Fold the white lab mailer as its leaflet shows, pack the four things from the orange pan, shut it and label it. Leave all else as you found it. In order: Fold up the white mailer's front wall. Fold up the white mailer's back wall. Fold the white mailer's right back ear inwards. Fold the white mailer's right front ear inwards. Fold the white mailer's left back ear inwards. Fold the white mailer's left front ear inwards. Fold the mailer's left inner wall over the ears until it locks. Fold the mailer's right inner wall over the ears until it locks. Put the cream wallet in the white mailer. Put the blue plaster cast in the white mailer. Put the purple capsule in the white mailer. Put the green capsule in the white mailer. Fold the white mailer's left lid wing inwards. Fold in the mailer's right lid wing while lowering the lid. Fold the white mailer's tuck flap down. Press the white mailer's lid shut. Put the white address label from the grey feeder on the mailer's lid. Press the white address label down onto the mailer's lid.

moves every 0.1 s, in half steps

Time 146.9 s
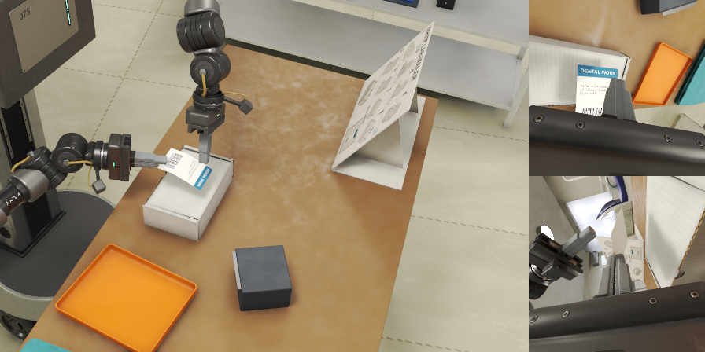C546 R465778527600507502493600500000e361789475 L487769519497592461469462413000e479693608

R502510500 L498528502
R506528498 L498578502500498500500
R508544496 L500594500
R506546496 L500558498
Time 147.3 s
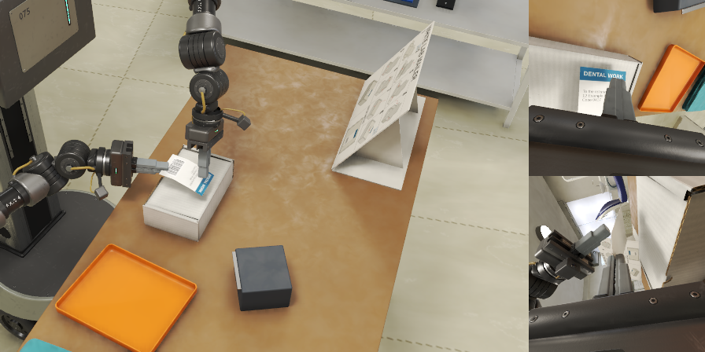C546 R466784527600507502493600499000e360790475 L487783519497592461470462412000e480701607

R502536498 L500518500
R498526502502500502500e498498498 L498512504500500498500
R496520504502500504500 L498520502
R500520500502500506500 L500524500
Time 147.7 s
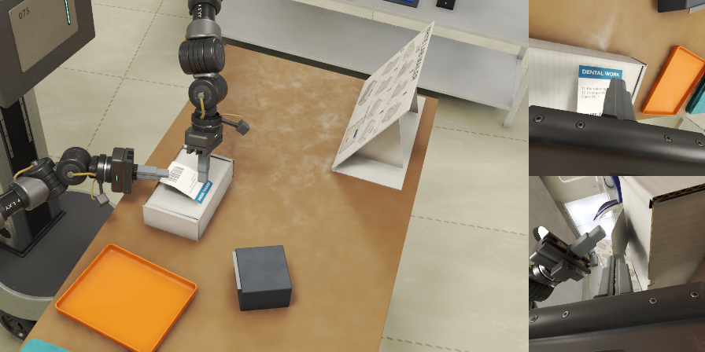C546 R465790527600509502491600500000e359790475 L486786520498592461470463412000e481703606

R500520500502500508500 L502526500
R498514500502500508500 L502524500
R498512502504500510500 L500522500
R498510500504500512500 L498522500
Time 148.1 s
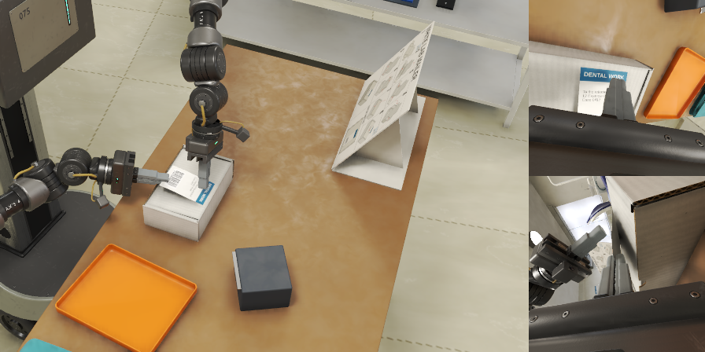C546 R465793527599515502485599503000e359789475 L487791520498592461470463412000e481707606

R498508500504500510500 L498524500
L500526500
L500524500
R500500500 L500522500
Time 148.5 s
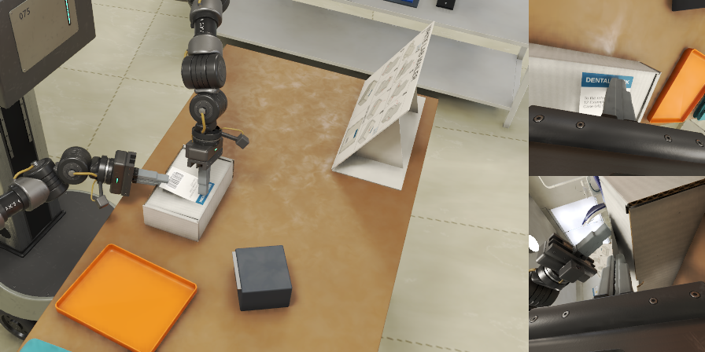C546 R465794527598519502481598504000e359788474 L486796520498592462470463412000e481710605

L500518500
hold
hold
R500498500500500500513
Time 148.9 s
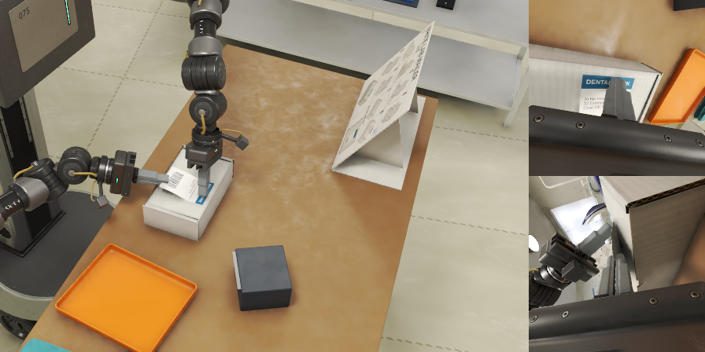C546 R465794527598519502481598504000e359788474 L486797520498592461470462412000e481711605

R500496500
hold
R498498500
R480496500
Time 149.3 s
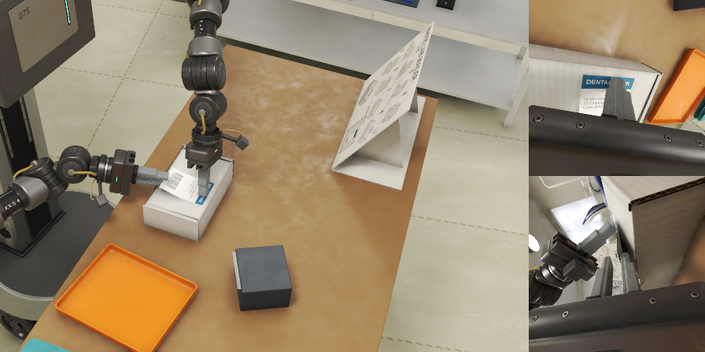C546 R465793527598518502482598504013e359788474 L486797520498592461470462412000e481711605

R460496500500500502500
R452502506498498512500
R458514510496498524500
R474530516494500532500
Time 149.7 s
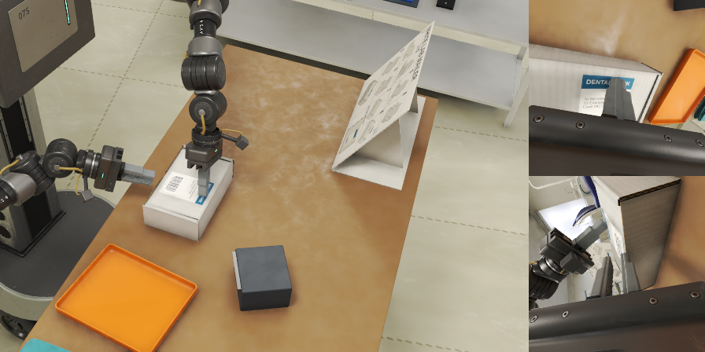C546 R455794528596529503471596502013e354789474 L486797520498592461470462412000e481711605

R488542516494500532500e524504508
R502544508496500522500
R512536496 L496510502
R510524496 L482510508
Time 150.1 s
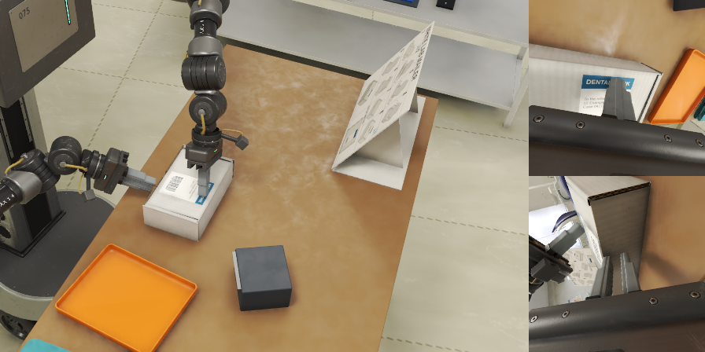C546 R456802529591541501459591499013e358789474 L486797520498592461470462412000e481711605

L464510514
L448512520
L444512519e504494508
L444512517
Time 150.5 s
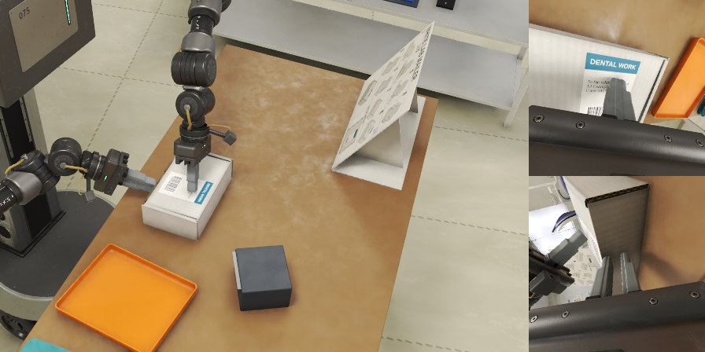C546 R456802530591541502459591499013e357789474 L479797523499592461470462412000e483710607

L444512515
L442512517
L442512517
L444510517
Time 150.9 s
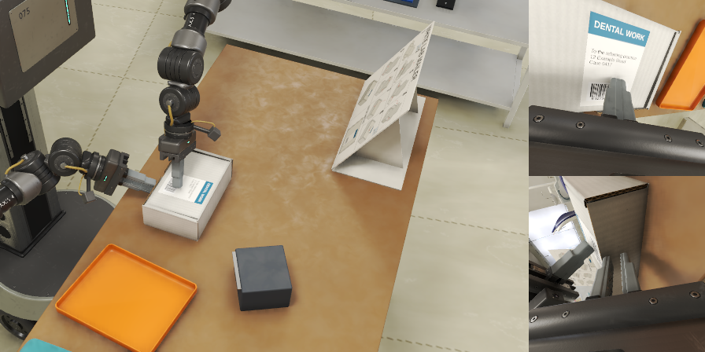C546 R456802529591541501459591499013e358789474 L469797526499592461470462412000e483709608

L446510518
L464510512
hold
hold
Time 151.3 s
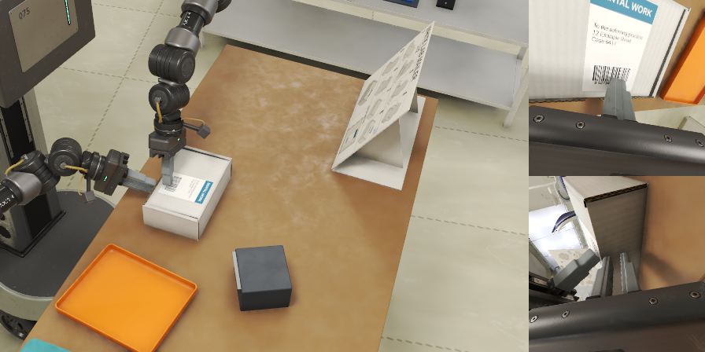C546 R456803529591541501459591499013e358789474 L464797527499592461470462412000e483709608

hold
hold
R496488492500498508500 L492486504
R488476486500498516500 L492464508
R484468486500498522500 L498450508
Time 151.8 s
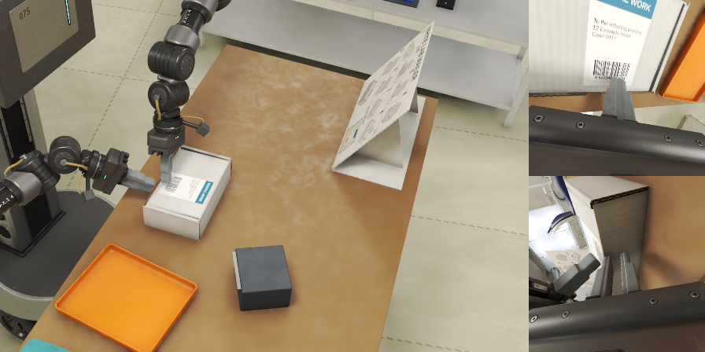C546 R455800528589546502454589499013e359784470 L463794528498592461470463412000e483707609

R482470490500498520507 L502450512500500500511
R486474488500498516500 L504462518
R486484484500500512500 L506478524
R488490480500500512500e576328459 L506484526
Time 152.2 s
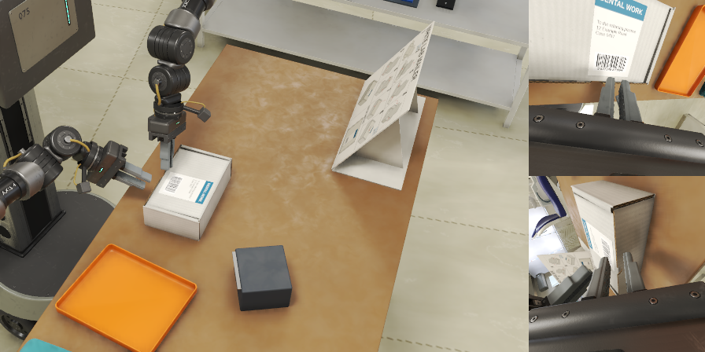C546 R452795525584555502445584498020e374755455 L464787532498592461470463412011e484701613

R486492480500500512500e578328481 L506484526
R488490478500500512500 L506482526
R488488476500500512507 L506482528500500502510e506480524
R486480466500500516500e552332526 L508478542
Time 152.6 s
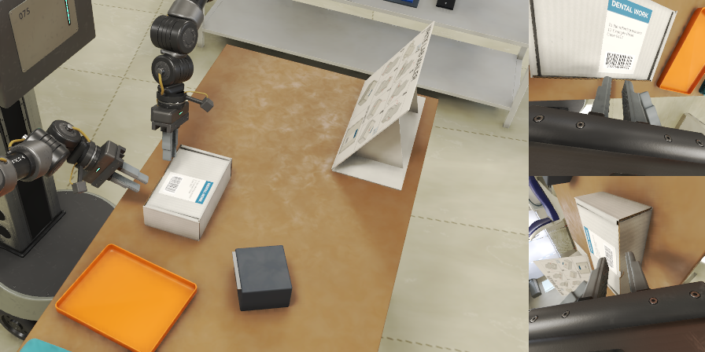C546 R450792521580560502440580499027e387724453 L465783537498592461470462412021e486698618

R482470452500500520500e532330530 L511468558
R481462442498500524506e496346524 L513460574500500500509
R479458440498500528500e462382510 L515454584
R477454436498500530507e440416497 L517452586500500500510
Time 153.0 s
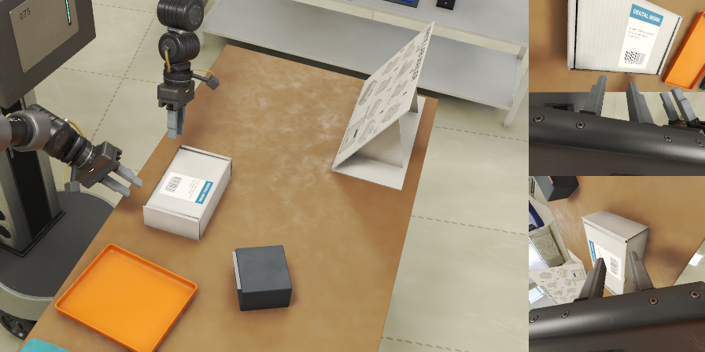C546 R447785510570571502429570498033e386695456 L468776551498592461470462412030e489692633

R477452432500502530500e426442489 L517454588
R480462446500502526500e438468487 L513464570
R488480472e468486494 L508480540
hold
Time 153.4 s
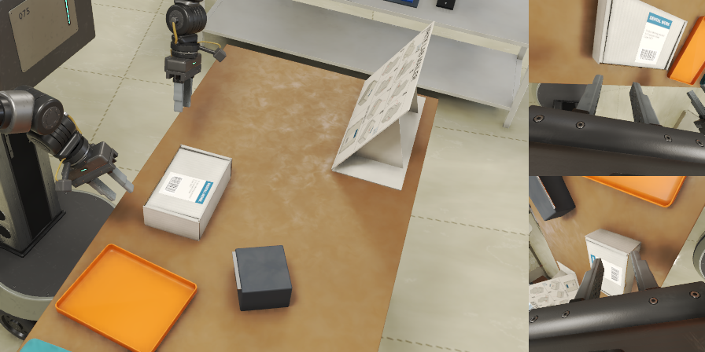C546 R443777500558582501418558499040e374688454 L470768565498592461470462412040e490687648

R502502498
hold
hold
R498498502
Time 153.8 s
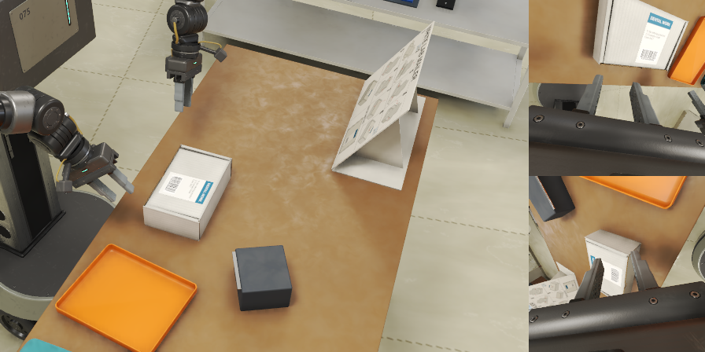C546 R443778499557582501418557499040e374688454 L471768565497592461470462412040e490687648

R498498502
R498496502 L500498500
hold
hold
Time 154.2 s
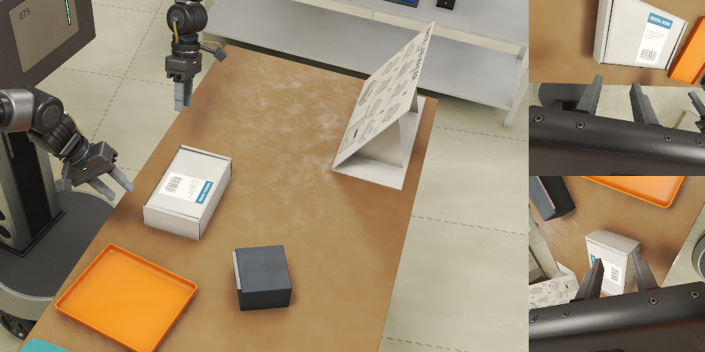C546 R443777499558582501418558499040e374687454 L471768565497592461470462412040e490687648

R498500500
hold
hold
hold
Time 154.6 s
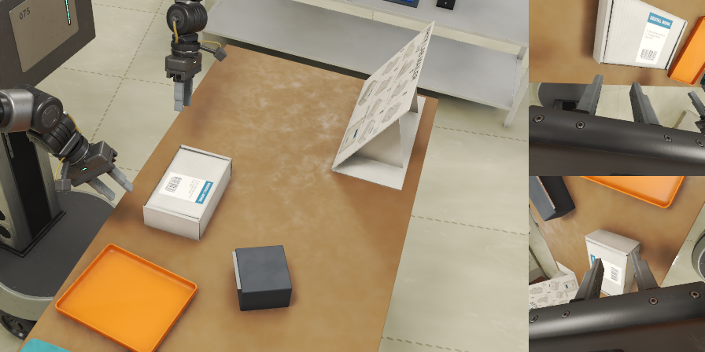C546 R443777499557582501418557499040e374687454 L471768565498592461470462412040e490687648

hold
hold
hold
hold
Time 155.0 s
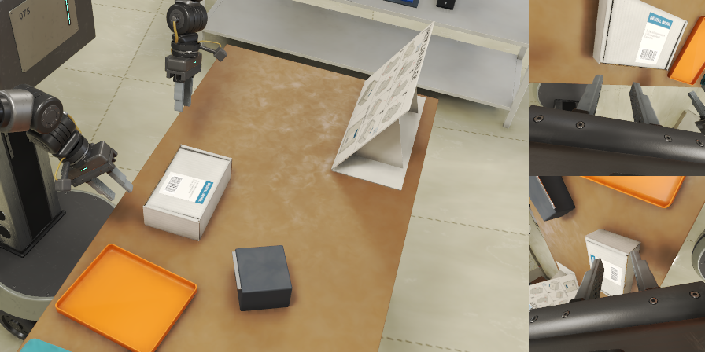C546 R443777499557582501418557499040e374687454 L471768565498592461470462412040e490687648

hold
hold
hold
hold
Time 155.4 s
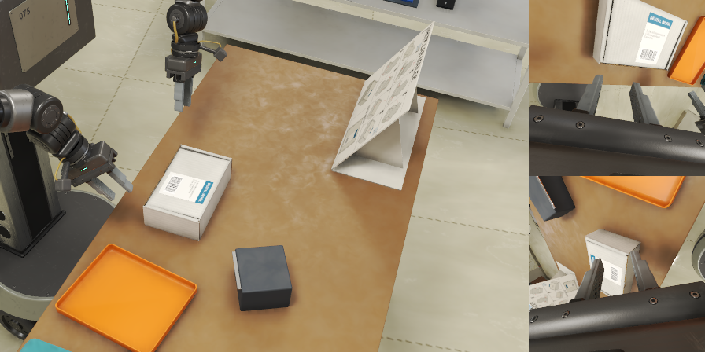C546 R443777499557582501418557499040e374687454 L471768565498592461470462412040e490687648

done
